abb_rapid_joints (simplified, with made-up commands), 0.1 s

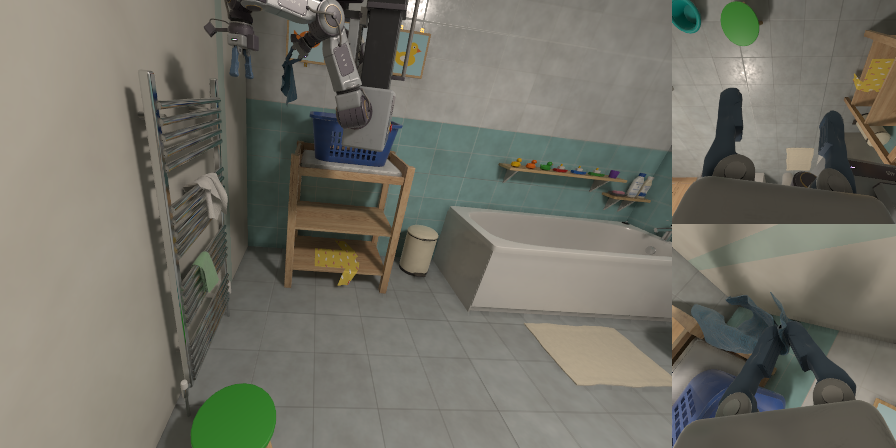R joints 169 29 46 85 69 -26 54, 455 -264 1419, 74 -8 -67, 67 -7 74, 2. L joints 161 8 -41 72 -77 -83 36, 353 369 1323, 0 0 -100, 0 -100 0, 72. Torso joints 579. Base. Camera -118 1220 1303, 15 -90 -41, -97 -21 12
T_ROB_R: MoveAbsJ [168.5,28.8,46.4,84.7,69.0,-26.4,54.1], v10, fine, tool0;
T_ROB_R: g_MoveTo 2.2;
T_ROB_L: MoveAbsJ [161.4,8.0,-41.0,72.2,-77.3,-83.5,36.0], v10, fine, tool0;
T_ROB_L: g_MoveTo 72.0;
Set_torso [579.1];
Set_base [0.0,0.0,0.0];

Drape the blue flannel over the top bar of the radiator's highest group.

T_ROB_R: MoveAbsJ [168.6,28.9,46.4,84.9,68.9,-26.3,54.1], v500, fine, tool0;
T_ROB_R: g_MoveTo 0.2;
T_ROB_L: MoveAbsJ [161.4,7.9,-41.0,72.3,-77.3,-83.5,36.0], v500, fine, tool0;
Set_base [11.7,61.5,3.9];
